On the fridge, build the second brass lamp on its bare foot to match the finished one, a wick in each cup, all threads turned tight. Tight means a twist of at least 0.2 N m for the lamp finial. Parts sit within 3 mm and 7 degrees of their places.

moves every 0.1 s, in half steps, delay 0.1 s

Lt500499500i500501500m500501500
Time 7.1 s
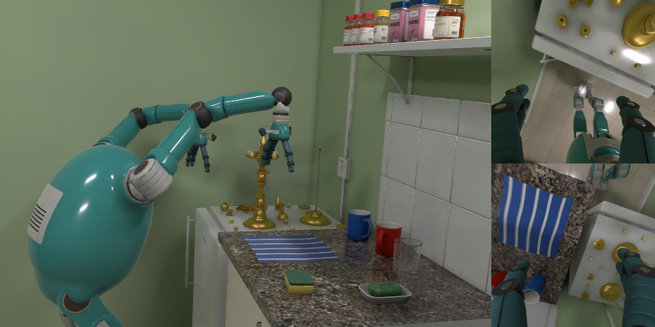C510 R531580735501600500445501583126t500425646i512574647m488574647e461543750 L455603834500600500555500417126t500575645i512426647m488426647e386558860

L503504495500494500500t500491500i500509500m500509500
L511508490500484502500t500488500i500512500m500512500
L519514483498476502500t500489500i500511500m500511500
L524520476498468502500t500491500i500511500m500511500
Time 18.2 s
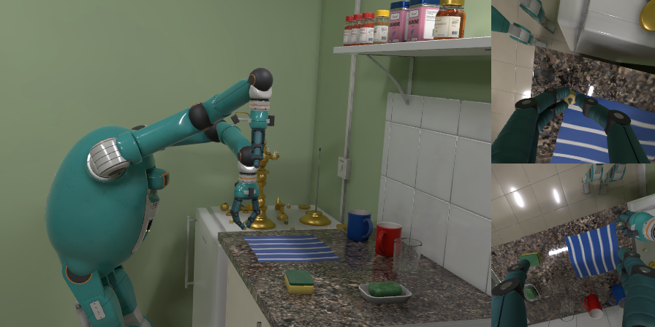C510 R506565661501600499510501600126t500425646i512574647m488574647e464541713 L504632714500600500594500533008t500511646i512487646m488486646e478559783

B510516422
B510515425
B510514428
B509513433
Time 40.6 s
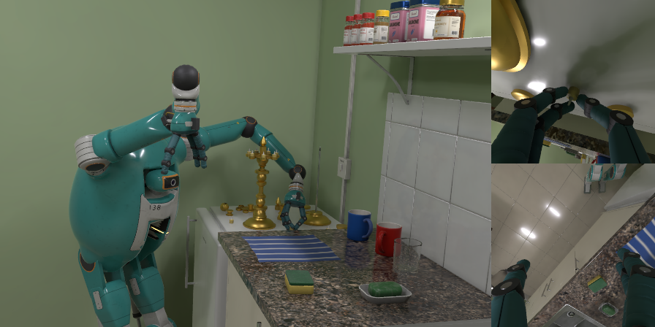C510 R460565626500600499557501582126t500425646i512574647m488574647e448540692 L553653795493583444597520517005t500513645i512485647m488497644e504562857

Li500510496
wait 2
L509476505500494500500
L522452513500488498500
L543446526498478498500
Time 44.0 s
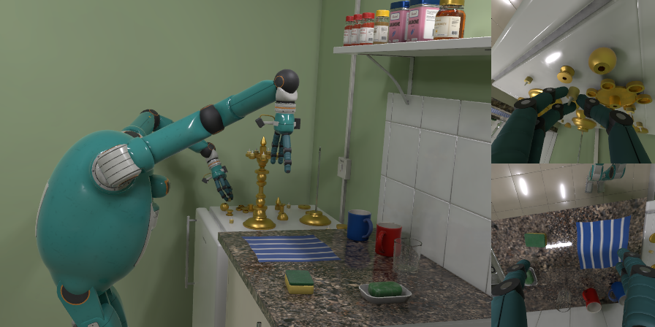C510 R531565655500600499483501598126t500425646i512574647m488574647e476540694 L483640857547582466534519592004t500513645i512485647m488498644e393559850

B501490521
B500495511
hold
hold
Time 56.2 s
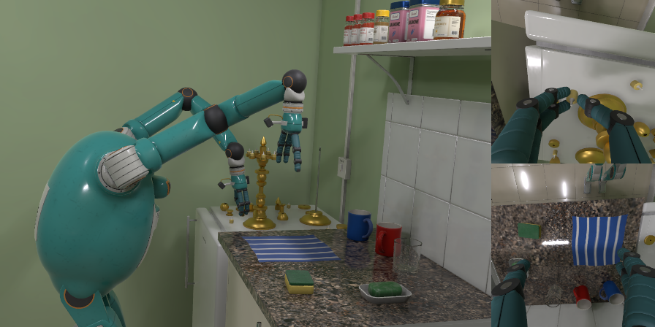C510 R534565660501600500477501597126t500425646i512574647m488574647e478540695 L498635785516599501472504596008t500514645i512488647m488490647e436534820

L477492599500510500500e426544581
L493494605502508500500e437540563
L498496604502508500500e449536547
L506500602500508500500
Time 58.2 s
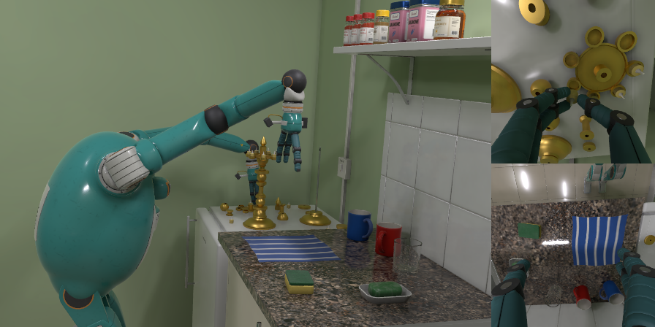C510 R534565660501600499477501597126t500425646i512574647m488574647e478541695 L518643859517598495514502599008t500514645i512488647m488490647e442570830

hold
L500518498
L500534498
L500534500
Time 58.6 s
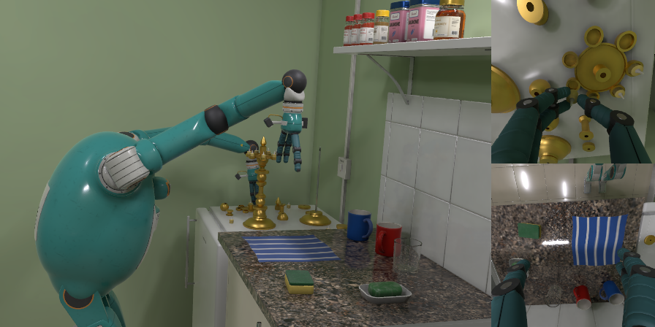C510 R534565660501600499477501597126t500425646i512574647m488574647e478541695 L518646858517598495514502599008t500514645i512488647m488490647e443572830

L500522500
L500514500e507510491
L500510500t500494498i500505498m500505498
L500506500t500498499i500502499m500502499
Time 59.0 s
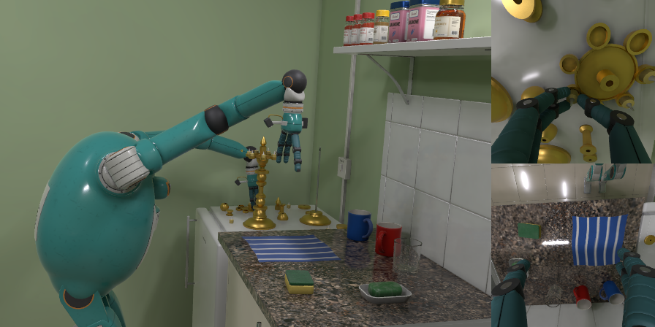C510 R534565660501600499477501597126t500425646i512574647m488574647e477540695 L518650859517598495514502599008t500514645i512488647m488490647e444574828

Lt500501500i500499500m500499500
Lt500502500i500497500m500498500
L500504500t500503500i500496501m500496500
Lt500504500i500494501m500495500
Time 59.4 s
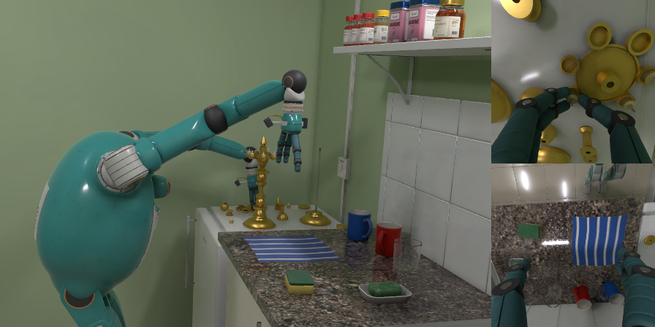C510 R534565660501600499477501597126t500425646i512574647m488574647e478540695 L518651859517598495514502599012t500517646i512488646m488488647e444575828

L500502500t500508500i500489501m500490500
Lt500505500i500488501m500492500
Li500493501
L500492500t500501500i500497500m500496500
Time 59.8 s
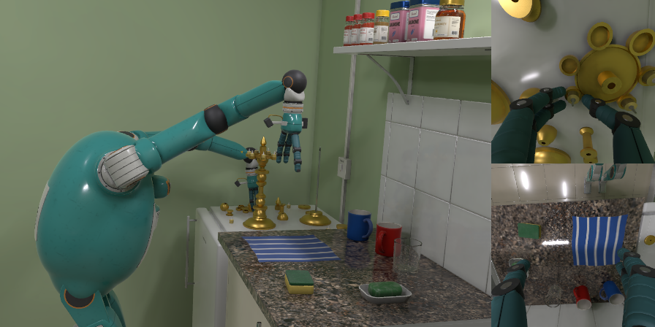C510 R534565660501600499477501597126t500425646i512574647m488574647e478540695 L518652858517598495514502599027t500523646i512478647m488480647e444575828

L498472500500502500500t500501500
L490452502500506500500
L473442498500516500500
L457448487500524502500
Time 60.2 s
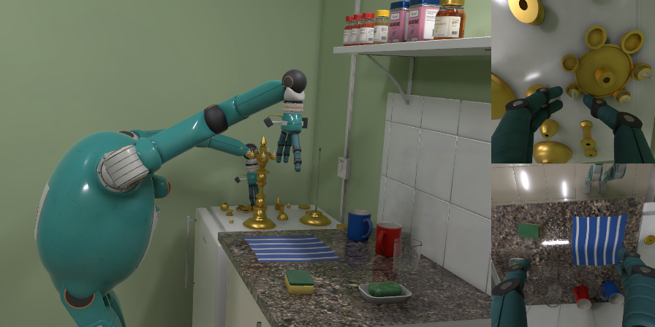C510 R534565660501600499477501597126t500425646i512574647m488574647e478540695 L517644859517598495518502598030t500524646i512477647m488477647e439568831

L449470460501524504500
L451494433501520504500
L455506420501518504500
L458510416499518504500
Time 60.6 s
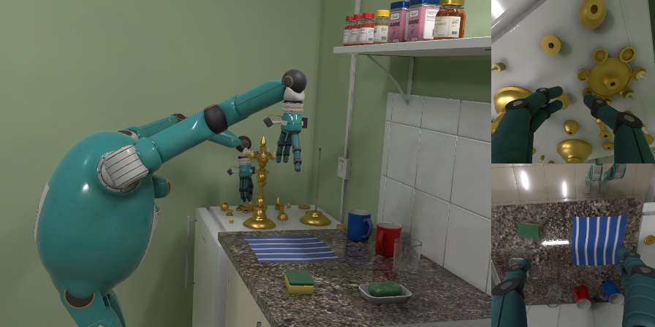C510 R534565660501600499477501597126t500425646i512574647m488574647e478540695 L506639848514599493534502594030t500524646i512476647m488477647e427558838

L460514413498516502500
L462516415498518500500
L464518415498522498500
L467520418498522498500
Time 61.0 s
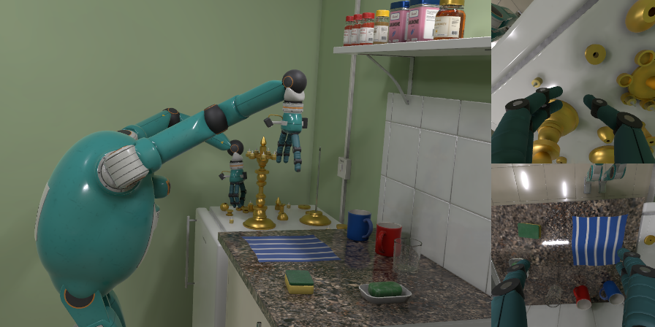C510 R534565660501600499477501597126t500425646i512574647m488574647e478540695 L497642829512599491547503588030t500524646i512476647m488477647e421555840

L475516435498518498500
L483512456498514498500e500492498
L492506477e500492498
L497502492498502498500
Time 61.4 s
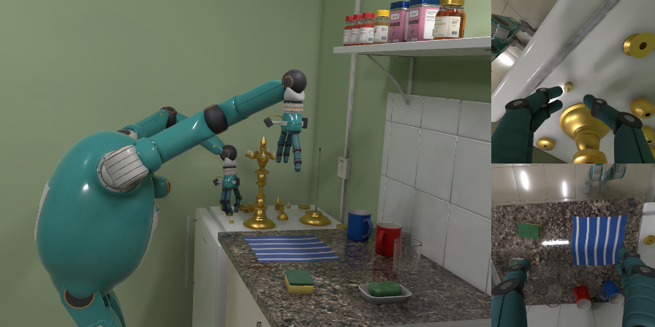C510 R534565660501600499477501597126t500425646i512574647m488574647e478541695 L491646816512599488558503582030t500524646i512476647m488477647e420553840

hold
hold
L500522500
L502544500
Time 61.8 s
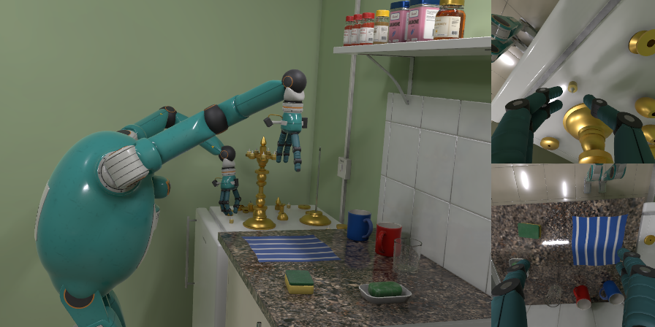C510 R534565660501600499477501597126t500425646i512574647m488574647e478540695 L492646816513598487558503582030t500524646i512476647m488477647e420554840

L500540500
L500524502
L500512500500500500500
hold
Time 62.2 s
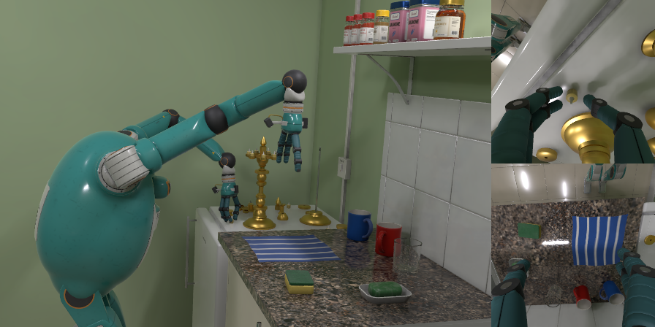C510 R534565660501600499477501597126t500425646i512574647m488574647e478540695 L491654816513598487558503582030t500524646i512476647m488477647e422557840

hold
Lt500496500i500504500m500505500
Lt500495500i500505500m500506500
Lt500495500i500505500
Lt500495500i500505500m500506500
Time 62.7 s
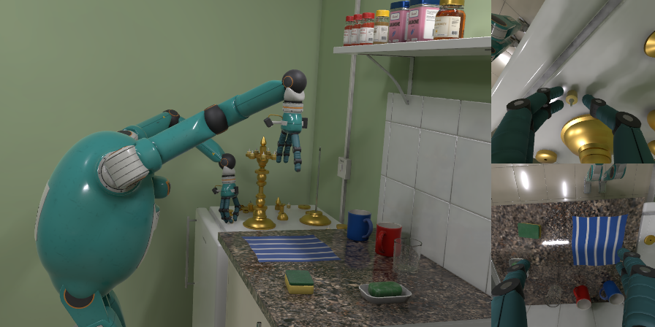C510 R534565660501600499477501597126t500425646i512574647m488574647e478540695 L491654816513598487558503582023t500520646i512480647m488481647e423557840

Lt500495500i500505500m500506500
Lt500495500i500505500m500506500
Lt500495500i500505500m500506500
Lt500495500i500505500m500506500
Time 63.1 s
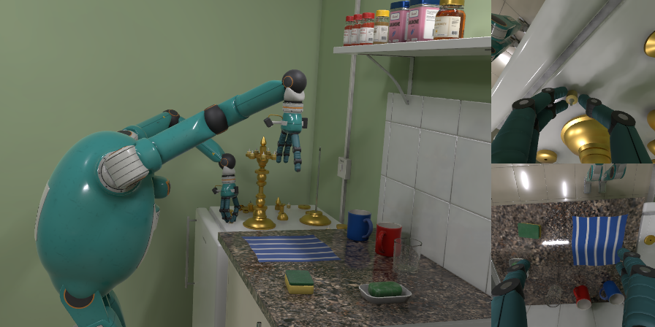C510 R534565660501600499477501597126t500425646i512574647m488574647e478540695 L491654816513598487558503582012t500515646i512485647m488487647e423557840

Lt500500499i500505500m500501499
Lt500497499i500502500m500503499
Lt500494497i500503498m500505497
Lt500490496i500504497m500507497
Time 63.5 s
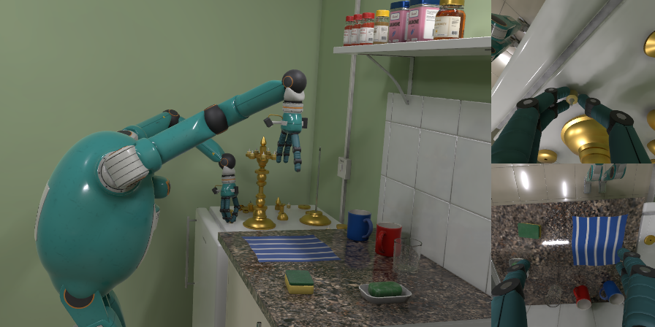C510 R534565660501600499477501597126t500425646i512574647m488574647e478540695 L491654816513598487558503582010t500515646i512487647m488488647e423557840

Lt500492497i500504498m500506498
hold
Lt500494498
Lm500506498
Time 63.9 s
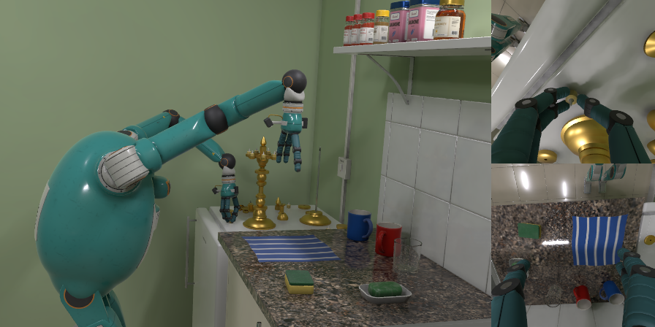C510 R534565660501600499477501597126t500425646i512574647m488574647e478540695 L491654816513598487558503582009t500513645i512487647m488488647e423557840

hold
L500496502t500493498i500505498
L502478512500496500500
L502458528500490500500t500493497m500507497
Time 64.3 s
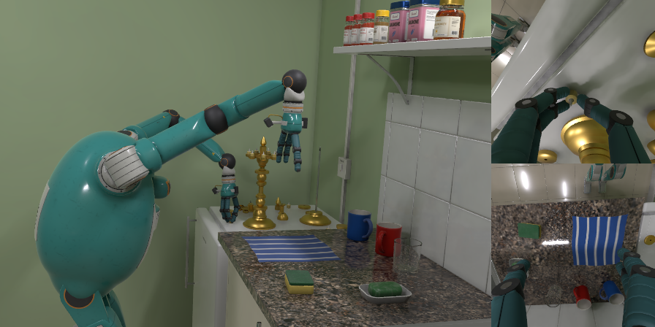C510 R534565660501600499477501597126t500425646i512574647m488574647e478540695 L491653816513598487558503582009t500513645i512487646m488488647e422556840

L505458558500480500500
L508470586500472500500i500506498
L508482598500466500500t500492497
L506488598500464502500
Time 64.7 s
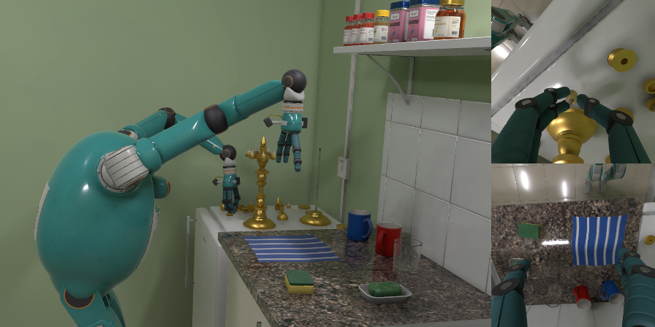C510 R534565660501600499477501597126t500425646i512574647m488574647e478540695 L493645831515598490543503590008t500513645i512487646m488489647e417556842

L501492597500464502500e496502501
L499496595500464500500
L505498596502464500500
L512502599502466500500
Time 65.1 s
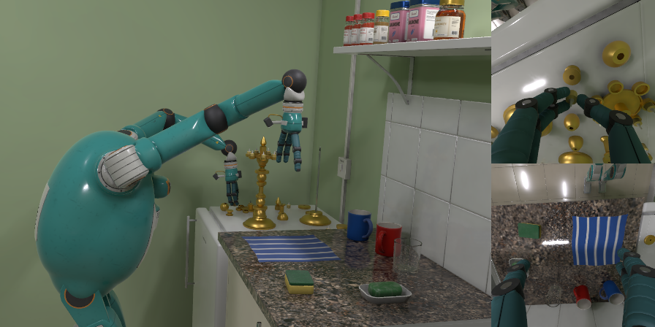C510 R534565660501600499477501597126t500425646i512574647m488574647e478540695 L494643853516598494516503599008t500513645i512487646m488489647e418558842

L522500600502468500500t500491497i500506498
L526500597502470500500
L523500577502476500500
L517500556502484498500
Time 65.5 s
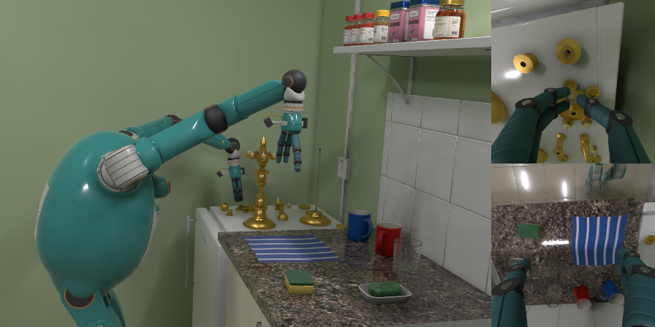C510 R534565660501600499477501597126t500425646i512574647m488574647e478540695 L499643874517599499493503600008t500513645i512487646m488488647e428566839

L511500531502492498500
L504500510500496500500
hold
L500500500502500500500
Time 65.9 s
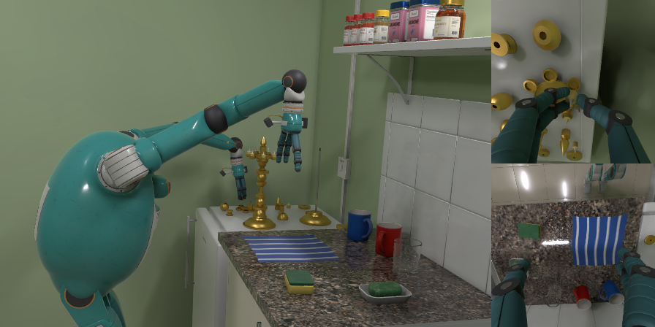C510 R534565660501600499477501597126t500425646i512574647m488574647e477540695 L501643880517598500487503599008t500513646i512487646m488488647e431569837

hold
hold
L498518502
L498534500
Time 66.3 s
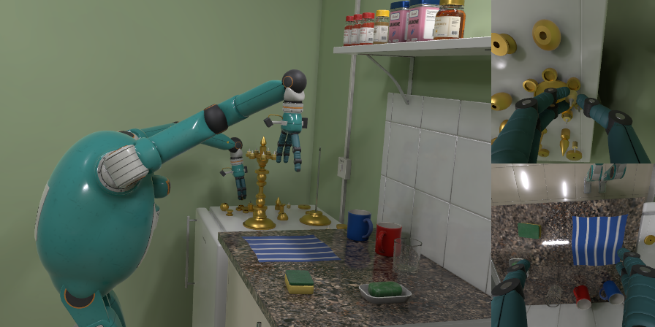C510 R534565660501600499477501597126t500425646i512574647m488574647e477540695 L501644880518598500487502599008t500513646i512487646m488488647e431570837

L500534500
L500524500
L500516500
L500510500t500494497i500505498m500506498
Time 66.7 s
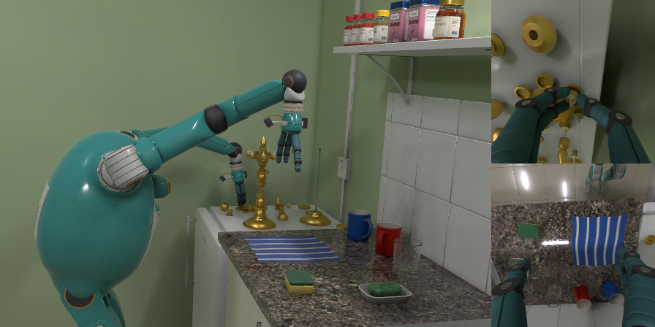C510 R534565660501600499477501597126t500425646i512574647m488574647e478540695 L500650880517598500487502599008t500513646i512487646m488488647e432573837

L500504500t500498499i500502499m500502499
L500506500t500501500i500499500m500499500
Lt500502500i500497500m500498500
Lt500503500i500496501m500496500
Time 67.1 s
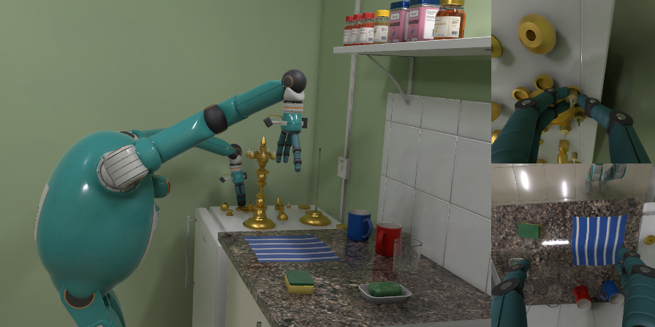C510 R534565660501600499477501597126t500425646i512574647m488574647e478540695 L500651880518598500487502599010t500515646i512487646m488488647e432573837

Lt500504500i500494501m500495500
Lt500508500i500489502m500491500
Lt500506500i500487502m500493500
Li500487502
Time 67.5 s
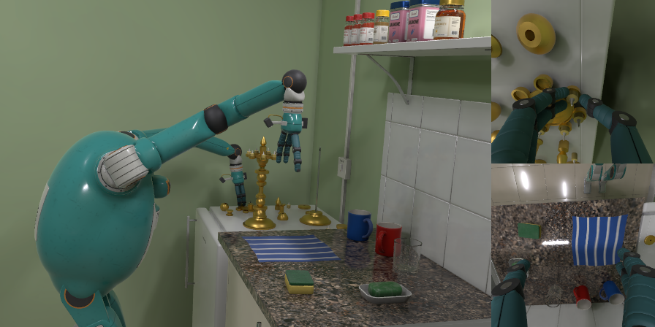C510 R534565660501600499477501597126t500425646i512574647m488574647e478540695 L500651880518598500487502599022t500521646i512482646m488481647e432574837

Li500498500
Li500502500
hold
Li500503500
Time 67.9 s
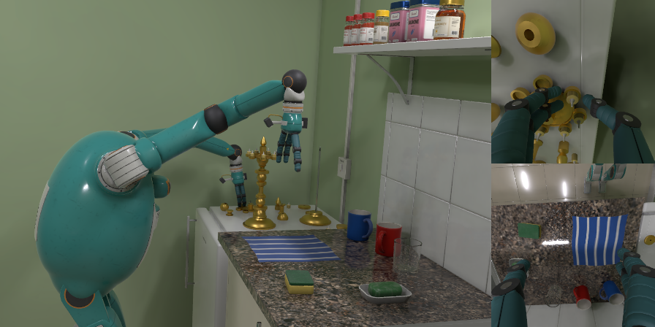C510 R534565660501600499477501597126t500425646i512574647m488574647e477540695 L500652880518598500487502599029t500523646i512476647m488478647e432573837

hold
hold
L496474503500498500500t500501500i500499500m500499500
L490446504500492502500
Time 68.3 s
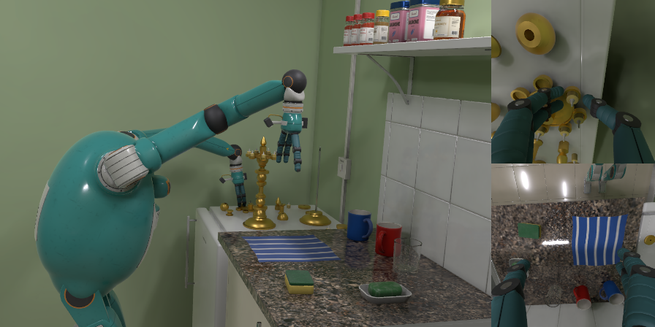C510 R534565660501600499477501597126t500425646i512574647m488574647e478540695 L500650880518598500486502599028t500523646i512478647m488478647e431572837

L479424509500484502500
L468416513498474502500
L458414517499468504500
L456418517499466504500e464446506
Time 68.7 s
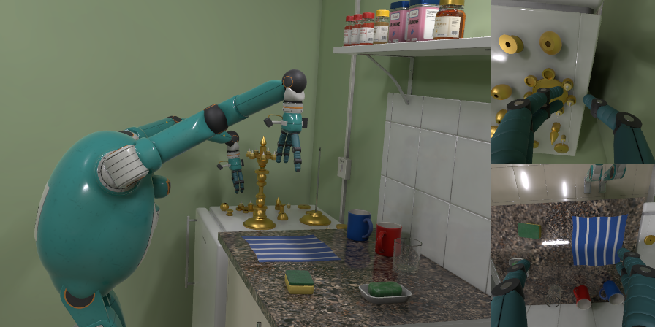C510 R534565660501600499477501597126t500425646i512574647m488574647e478540695 L494632883516599503469502595030t500524646i512477647m488477647e424560840

L456420519499466504500
L456420519499466504500
L455424521497466505500
L451432522497466507500
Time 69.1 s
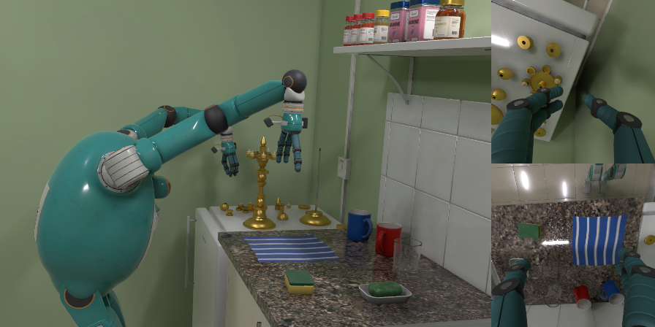C510 R534565660501600499477501597126t500425646i512574647m488574647e478540695 L484614888512599506445502583030t500524646i512477647m488477647e416552840

L445440523497464507500
L439450526497464505500
L434462529497466505500
L430472532497466505500
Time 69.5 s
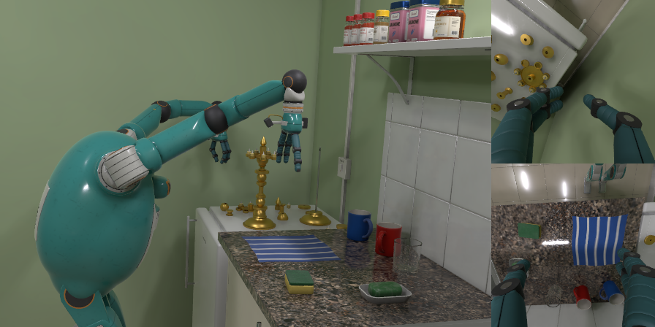C510 R534565660501600499477501597126t500425646i512574647m488574647e478540695 L470603893507600506425501566030t500524646i512477647m488477647e410548841

L426478532497466505500
L426484532497468505500
L439488526497474505500
L456492519496480503500
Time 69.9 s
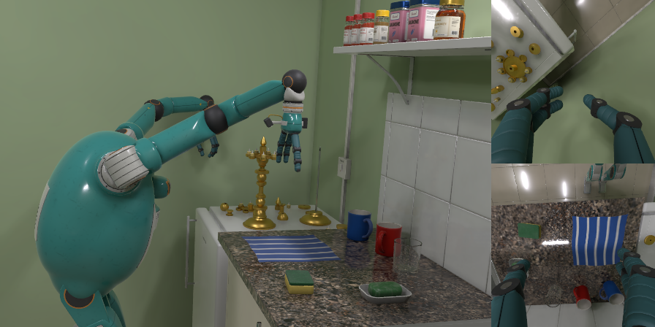C510 R534565660501600499477501597126t500425646i512574647m488574647e478540695 L455599900503600505411500546030t500524646i512477647m488477647e403548843

L477496510
hold
L500500498500500502500
hold
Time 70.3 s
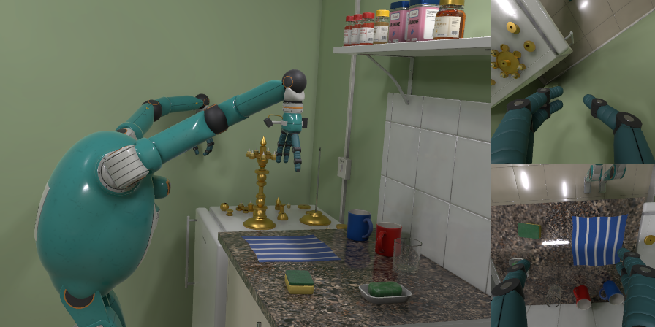C510 R534565660501600499477501597126t500425646i512574647m488574647e478540695 L452598901502600504409500542030t500524646i512477647m488477647e402548843

L502500500
hold
B500500499
B501499494
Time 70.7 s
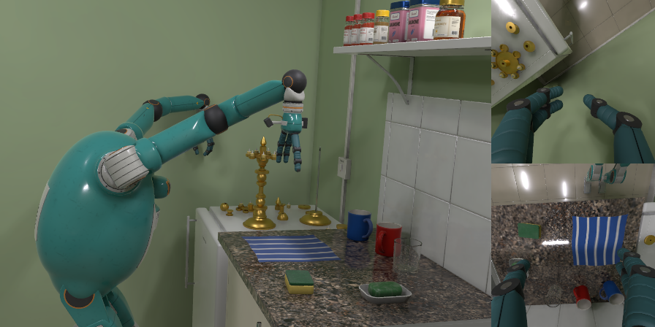C510 R534565660501600499477501597126t500425646i512574647m488574647e478540695 L452598901502600504409500542030t500524646i512477647m488477647e403548843

B504496484
B507493473
B509491462
B512488451
